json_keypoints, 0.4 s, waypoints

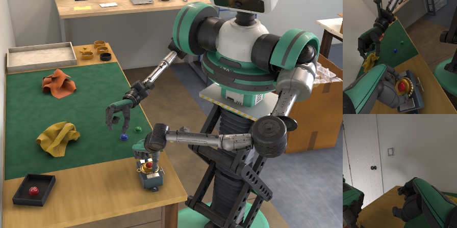R 384 -261 137, 60 57 -57, 80 -36 48, 21, tips 15 22 124, 15 73 126, 6 43 74, -10 40 66, -22 39 60. L 383 -96 63, -1 0 -100, 33 94 -1, 26, tips 16 -19 124, 15 -76 126, 7 -45 63, -10 -42 56, -22 -42 51. Base. Camera 1186 706 983, -64 -56 -53, -67 74 2
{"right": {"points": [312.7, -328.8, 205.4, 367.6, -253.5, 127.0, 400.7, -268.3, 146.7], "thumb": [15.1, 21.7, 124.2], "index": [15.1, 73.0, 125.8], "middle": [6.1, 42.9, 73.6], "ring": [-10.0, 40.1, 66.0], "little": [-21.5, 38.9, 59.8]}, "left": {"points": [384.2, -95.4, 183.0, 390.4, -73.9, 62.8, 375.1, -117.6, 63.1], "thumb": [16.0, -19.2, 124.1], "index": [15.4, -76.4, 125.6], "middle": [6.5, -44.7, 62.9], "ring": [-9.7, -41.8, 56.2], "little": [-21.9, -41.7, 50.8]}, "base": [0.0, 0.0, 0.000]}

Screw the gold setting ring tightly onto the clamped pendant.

{"right": {"points": [312.9, -328.9, 205.3, 367.9, -253.7, 127.0, 400.7, -268.4, 146.5], "thumb": [15.2, 21.6, 124.2], "index": [15.1, 72.7, 125.8], "middle": [6.0, 43.1, 73.9], "ring": [-10.1, 39.7, 65.7], "little": [-21.3, 38.9, 59.9]}, "left": {"points": [386.6, -95.3, 182.0, 398.6, -90.2, 61.7, 370.0, -102.3, 62.3], "thumb": [15.7, -32.2, 122.0], "index": [16.8, -61.2, 123.0], "middle": [6.5, -44.8, 62.8], "ring": [-10.7, -42.8, 55.2], "little": [-21.6, -41.8, 50.5]}, "base": [0.2, 0.0, 0.000]}
